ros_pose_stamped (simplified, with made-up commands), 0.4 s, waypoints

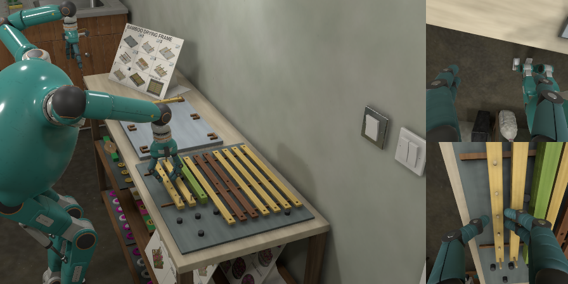R 310 -496 53, 4 0 -100, 99 -15 4, 25, tips 0 -22 145, 12 20 147, -12 21 146. L 291 404 190, 0 0 -100, 0 -100 0, 126, tips 0 75 145, 12 -74 147, -12 -74 147. Base. Camera -269 -1778 958, 45 75 -48, 86 -51 0
right_pose: {position: {x: 0.3096, y: -0.4957, z: 0.0532}, orientation: {x: 0.757, y: 0.653, z: 0.016, w: 0.015}}
right_gripper: {position: 0.0252}
right_thumb: {thumb_x: 0.0000, thumb_y: -0.0219, thumb_z: 0.1453}
right_index: {index_x: 0.0115, index_y: 0.0204, index_z: 0.1465}
right_middle: {middle_x: -0.0115, middle_y: 0.0205, middle_z: 0.1464}
left_pose: {position: {x: 0.2906, y: 0.4040, z: 0.1904}, orientation: {x: -1.000, y: 0.000, z: 0.000, w: 0.002}}
left_gripper: {position: 0.1261}
left_thumb: {thumb_x: 0.0000, thumb_y: 0.0751, thumb_z: 0.1454}
left_index: {index_x: 0.0115, index_y: -0.0740, index_z: 0.1466}
left_middle: {middle_x: -0.0115, middle_y: -0.0740, middle_z: 0.1466}
base: {forward: 0.0000, left: 0.0000, turn_left: 0.000}

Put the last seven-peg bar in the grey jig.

right_pose: {position: {x: 0.3074, y: -0.4961, z: 0.0418}, orientation: {x: 0.757, y: 0.654, z: 0.016, w: 0.014}}
right_thumb: {thumb_x: 0.0000, thumb_y: -0.0219, thumb_z: 0.1452}
right_index: {index_x: 0.0115, index_y: 0.0205, index_z: 0.1465}
right_middle: {middle_x: -0.0115, middle_y: 0.0198, middle_z: 0.1463}
base: {forward: 0.0000, left: -0.0001, turn_left: 0.000}
